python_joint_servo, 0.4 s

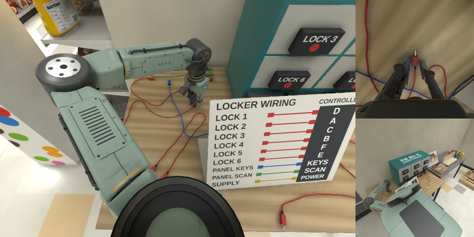R joints -45 101 97 107 -99 -75 -12, 720 -80 27, 5 -7 -100, -75 -66 1, 24. Torso joints 602. Base. Head 0 53. Camera 230 0 563, 60 0 -80, 0 -100 0
arm.servo_j([-0.793, 1.770, 1.693, 1.865, -1.720, -1.311, -0.203])
arm.gripper.move(0.024)
torso.move(0.602)
base.move(0.000, 0.000, 0.000)
head.move(-0.001, 0.929)

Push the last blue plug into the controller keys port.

arm.servo_j([-0.800, 1.817, 1.654, 1.860, -1.777, -1.337, -0.190])
arm.gripper.move(0.040)
torso.move(0.601)
